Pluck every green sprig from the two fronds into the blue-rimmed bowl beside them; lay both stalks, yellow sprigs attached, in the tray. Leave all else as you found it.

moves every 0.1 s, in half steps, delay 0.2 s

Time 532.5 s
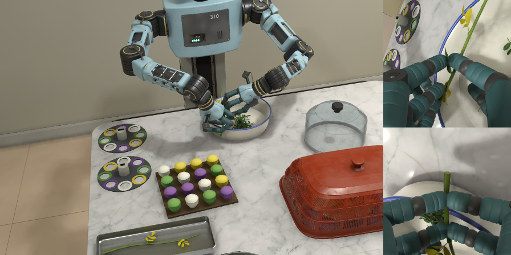C535 R509744596538591515410533528000t519494609i519506608m481506609r481494609e431689639 L514732613420557517557565551000t520508632i519493630m481490631r481533631e588713673

L554470498492504498500
L567474497480512497500
L568500499458526493500
L559532503439538490500e528498520
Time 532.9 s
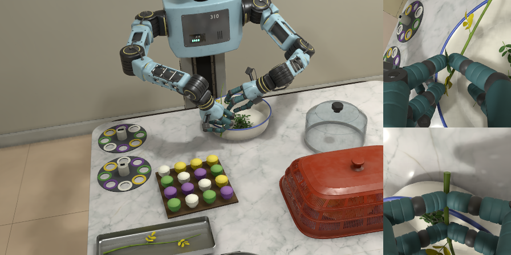C535 R509744596538591515410533528000t519494609i519506608m481506609r481494609e431689639 L518727613420557518557563553000t520508632i519493630m481490631r481533631e590711673

L536566512430542490500e528514528
L515586521435540489500
L497590526451530491500
L487576526467520493500
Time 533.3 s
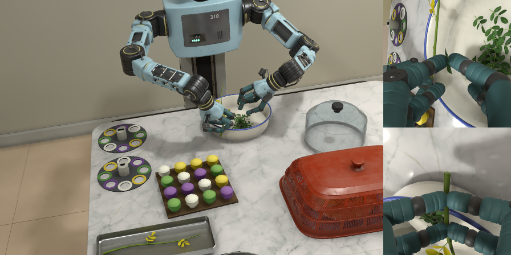C535 R509744596538591515410533528000t519494609i519506608m481506609r481494609e431689639 L529731613425565513566572521000t520508632i519493630m481490631r481533631e595711676

L487548517
hold
L497506503498502499500
hold
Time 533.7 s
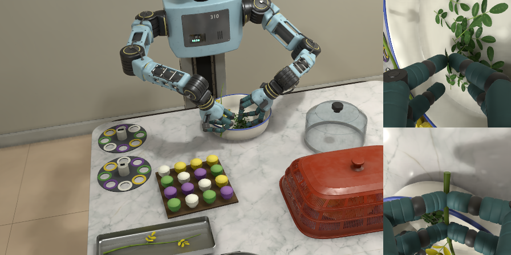C535 R509744596538591515410533528000t519494609i519506608m481506609r481494609e431689639 L528745616430571507570571493000t520508632i519493630m481490631r481533631e597716682

hold
hold
hold
hold
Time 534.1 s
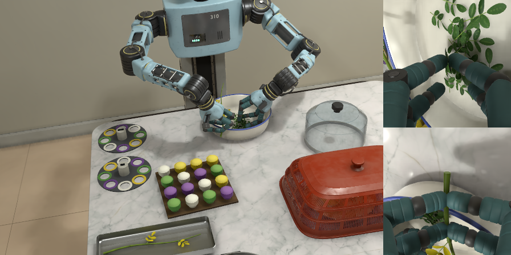C535 R509744596538591515410533528000t519494609i519506608m481506609r481494609e431689639 L528746617430571507570571492000t520508632i519493630m481490631r481533631e597716682

hold
hold
hold
hold
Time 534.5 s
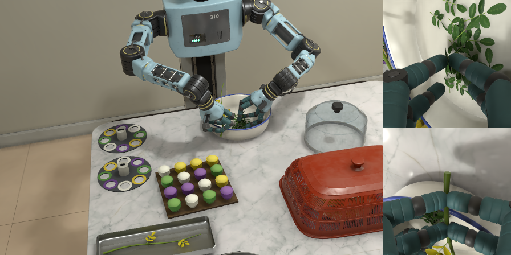C535 R509744596538591515410533528000t519494609i519506608m481506609r481494609e431689639 L528746617430571507570571493000t520508632i519493630m481490631r481533631e597716682

hold
hold
hold
hold
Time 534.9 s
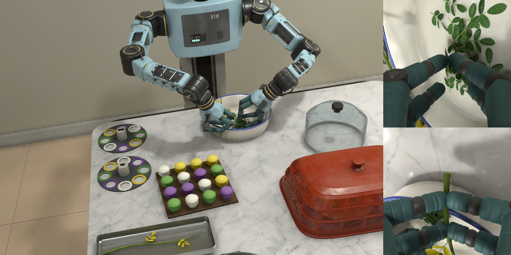C535 R509744596538591515410533528000t519494609i519506608m481506609r481494609e431689639 L528746617430571507570571493000t520508632i519493630m481490631r481533631e597716682

hold
R499496502 Lt499500500i500501500
R498488501 L502496501i500501500
R492466500498496499500 L510480501t500501500i500499500m500499500r500501500
